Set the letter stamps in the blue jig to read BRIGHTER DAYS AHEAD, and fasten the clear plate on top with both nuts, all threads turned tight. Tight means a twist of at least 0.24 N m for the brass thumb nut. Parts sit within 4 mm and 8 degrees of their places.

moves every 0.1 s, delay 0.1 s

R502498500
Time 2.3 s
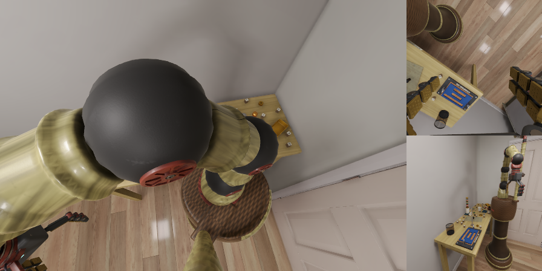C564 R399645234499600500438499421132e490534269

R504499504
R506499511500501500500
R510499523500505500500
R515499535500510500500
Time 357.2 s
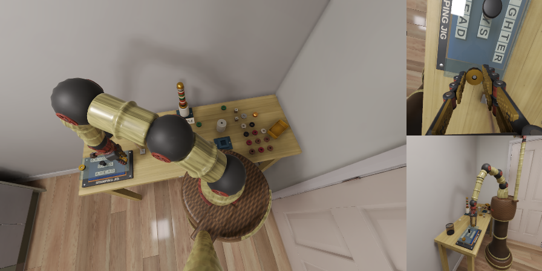C565 R382744327500600501457499590033e430583310

hold
hold
hold
R501497501
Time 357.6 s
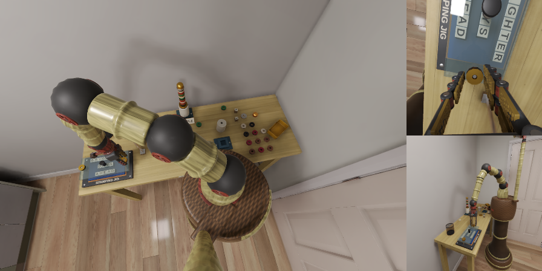C565 R382744327500600501458499591039e430583310

R501492500
R501485500500500500531
R501472500
R502461500
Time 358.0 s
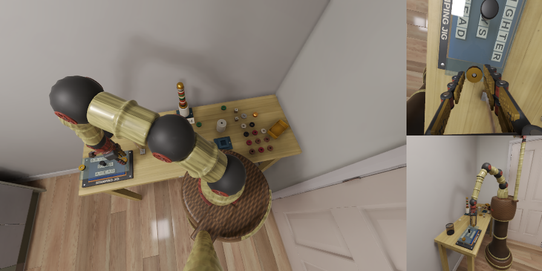C565 R382739327500600501458499591039e432578309

R501451501
R502448500
R501452501
R501461500
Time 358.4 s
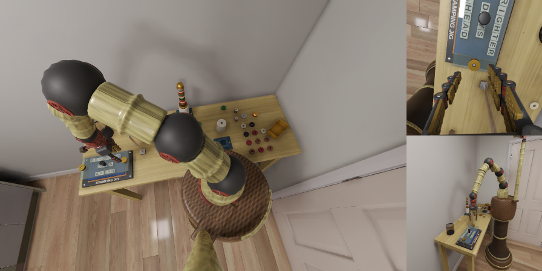C565 R381719327499600501458499591064e440565306

R501474500
R501484500
R501492501
hold
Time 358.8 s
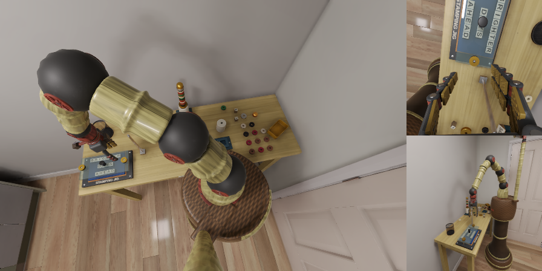C565 R381712327500600501458499591070e443560305

hold
hold
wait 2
R502498499
hold
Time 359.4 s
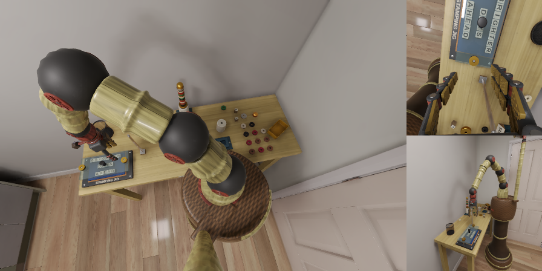C565 R381712327500600501458499591070e444560305

hold
hold
hold
hold
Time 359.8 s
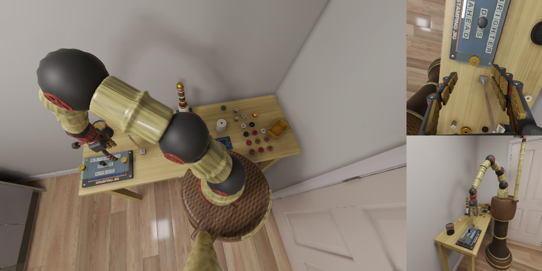C565 R381712327500600501458500591070e444560305

hold
hold
hold
hold
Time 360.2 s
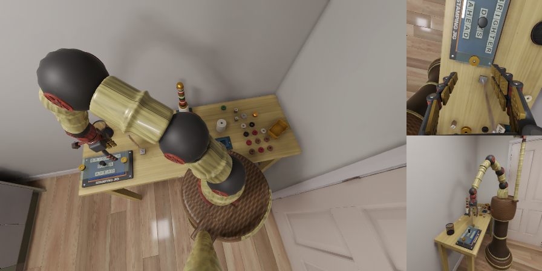C565 R381712327500600501458500591070e444560305

done
